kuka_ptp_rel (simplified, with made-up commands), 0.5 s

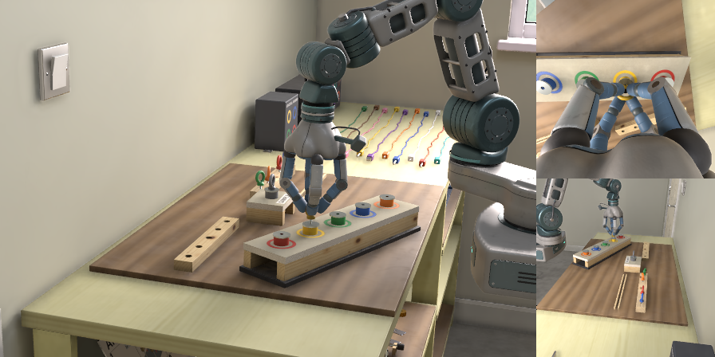R joints 37 -79 14 107 0 57 22, 469 147 125, 2 1 -100, 94 33 3, 11, tips 0 -16 157, 16 0 156, 0 14 157, -14 0 157. Torso joints 568. Base. Camera 112 1625 614, 27 -92 -28, -96 -29 3

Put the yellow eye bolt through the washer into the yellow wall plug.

PTP_REL {A1 -0.01, A2 -0.01, A3 0.21, A4 0.21, A5 -0.01, A6 -0.43, A7 0.03}
GRIP(0.0)
SET_index({index_x 0.0, index_y 0.0, index_z 0.5})
